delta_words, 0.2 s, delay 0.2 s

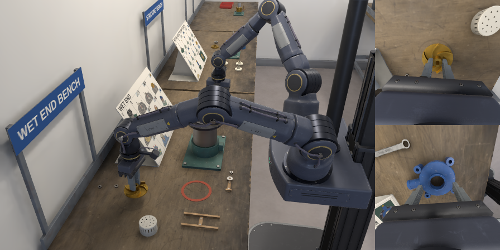R 128 807 1543, 0 100 0, 96 0 -28, 76. L -211 814 943, 0 100 0, -33 0 -94, 23. Base. Camera 888, -2 52 85, 100 3 0

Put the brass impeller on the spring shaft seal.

R right 0 L right 46 up 87 away 49 cw 20 close 8 B500500500
